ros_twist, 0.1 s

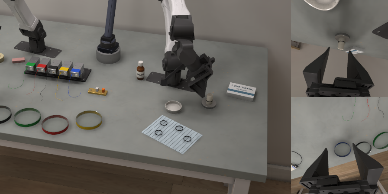R 397 -297 119, -5 3 -100, 3 100 3, 75. L 154 442 63, -10 68 -73, -98 -18 -3, 56. Camera 1544 736 1079, -75 -28 -60, -36 93 2

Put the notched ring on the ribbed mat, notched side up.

right_twist: {linear: {x: 0.000, y: 0.000, z: 0.000}, angular: {x: 0.00, y: 0.00, z: 0.00}}
right_gripper: {position: 0.075}
left_twist: {linear: {x: 0.004, y: 0.003, z: 0.001}, angular: {x: 0.00, y: 0.00, z: 0.00}}
left_gripper: {position: 0.059}
